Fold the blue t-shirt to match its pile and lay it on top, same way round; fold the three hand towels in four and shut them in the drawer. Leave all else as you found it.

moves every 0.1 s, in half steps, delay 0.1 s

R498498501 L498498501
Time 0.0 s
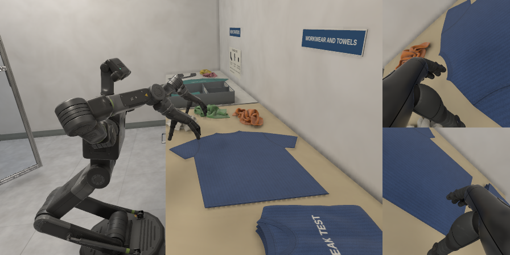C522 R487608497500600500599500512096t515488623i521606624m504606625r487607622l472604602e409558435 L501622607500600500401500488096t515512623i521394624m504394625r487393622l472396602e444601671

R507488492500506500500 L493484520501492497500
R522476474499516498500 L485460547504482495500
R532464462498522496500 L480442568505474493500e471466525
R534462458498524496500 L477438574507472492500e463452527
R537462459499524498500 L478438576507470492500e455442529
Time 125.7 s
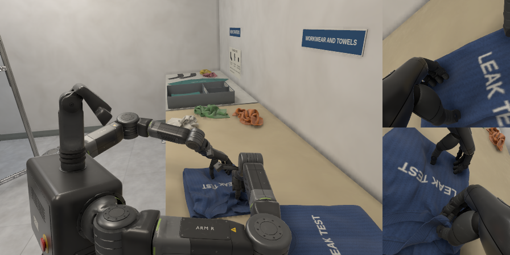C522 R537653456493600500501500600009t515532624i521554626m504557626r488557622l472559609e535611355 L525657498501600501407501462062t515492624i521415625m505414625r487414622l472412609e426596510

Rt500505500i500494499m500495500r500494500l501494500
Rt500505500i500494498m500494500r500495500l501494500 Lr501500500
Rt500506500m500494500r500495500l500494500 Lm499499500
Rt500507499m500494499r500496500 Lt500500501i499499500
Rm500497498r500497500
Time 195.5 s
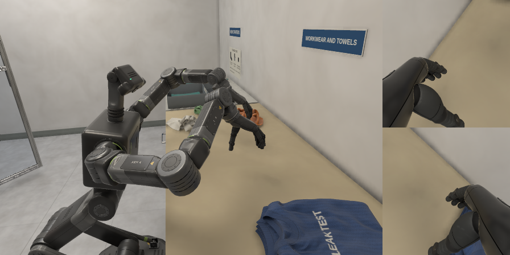C522 R546607475500600500598500519093t515493624i521601625m504601625r487602622l472601604e488589405 L551607552500600500404500529094t515508624i521399625m503399626r488398621l472399604e467565611

B493570519
B492572520
B492573520
B492574521
B492573520
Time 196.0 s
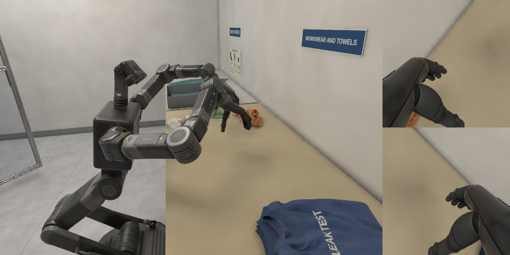C522 R542607521500600500596500526093t515493624i521601625m504601625r487602622l472601604e490589447 L542607599500600500402500522094t515508624i521399625m503399626r488398621l472399604e455565651

B493571520
B493569519
B493567518
B494563517
B494558516
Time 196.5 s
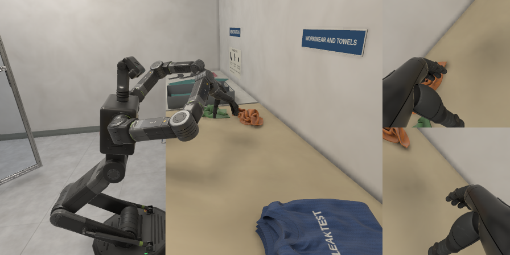C522 R536607566500600500595500533093t515493624i521601625m504601625r487602622l472601604e488589488 L530607643500600500401500515094t515508624i521399625m503399626r488398621l472399604e440565689

B495554515
B495547513
B496541512
B497534510
B498528507
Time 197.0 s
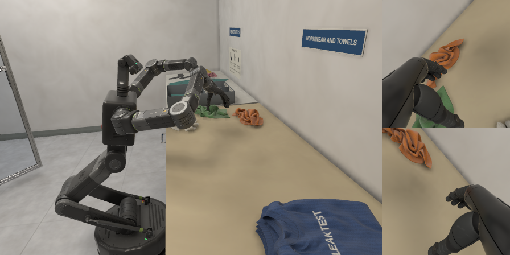C522 R530607595500600500593500537093t515493624i521601625m504601625r487602622l472601604e486589515 L520607672500600500401500511094t515508624i521399625m503399626r488398621l472399604e428565714

B498520505
B499512503
hold
hold
hold
